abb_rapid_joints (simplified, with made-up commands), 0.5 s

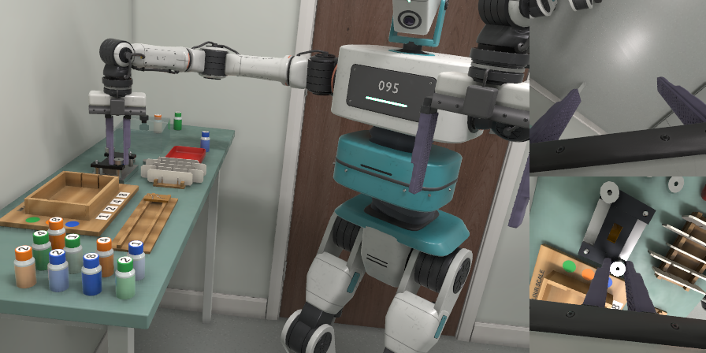R joints 86 67 -80 72 -94 96 127, 487 -519 64, 0 0 -100, -84 54 0, 23. L joints -36 134 49 95 124 -90 36, 445 294 229, 0 0 -100, 0 100 0, 128. Torso joints 326. Base. Camera 1091 481 457, -71 -61 -34, -67 74 9
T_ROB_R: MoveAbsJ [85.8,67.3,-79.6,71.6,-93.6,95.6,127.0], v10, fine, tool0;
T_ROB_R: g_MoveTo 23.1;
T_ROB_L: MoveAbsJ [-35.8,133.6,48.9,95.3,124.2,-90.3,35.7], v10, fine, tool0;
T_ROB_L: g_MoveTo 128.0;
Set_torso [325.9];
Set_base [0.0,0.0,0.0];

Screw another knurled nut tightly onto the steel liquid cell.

T_ROB_R: MoveAbsJ [85.2,67.3,-78.6,71.6,-94.0,95.9,149.1], v10, fine, tool0;
T_ROB_R: g_MoveTo 37.3;
